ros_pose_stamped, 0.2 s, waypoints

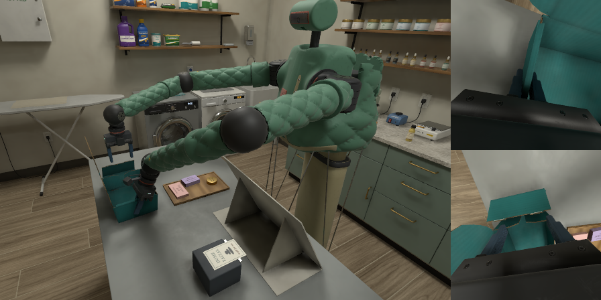R 937 -103 147, 0 1 -100, -95 -31 0, 80. L 882 161 33, 41 13 -90, 30 -95 0, 14. Base. Camera 782 1048 715, -26 -86 -44, -96 28 3
right_pose: {position: {x: 0.9374, y: -0.1027, z: 0.1465}, orientation: {x: -0.809, y: 0.588, z: 0.001, w: 0.003}}
right_gripper: {position: 0.0797}
left_pose: {position: {x: 0.8816, y: 0.1612, z: 0.0333}, orientation: {x: -0.964, y: -0.150, z: -0.217, w: 0.033}}
left_gripper: {position: 0.0141}
base: {forward: 0.0000, left: 0.0000, turn_left: 0.000}

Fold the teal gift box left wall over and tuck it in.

right_pose: {position: {x: 0.9383, y: -0.1015, z: 0.1458}, orientation: {x: -0.809, y: 0.588, z: 0.001, w: 0.002}}
left_pose: {position: {x: 0.8815, y: 0.1628, z: 0.0294}, orientation: {x: -0.965, y: -0.148, z: -0.216, w: 0.033}}
left_gripper: {position: 0.0073}
base: {forward: -0.0002, left: 0.0000, turn_left: 0.000}
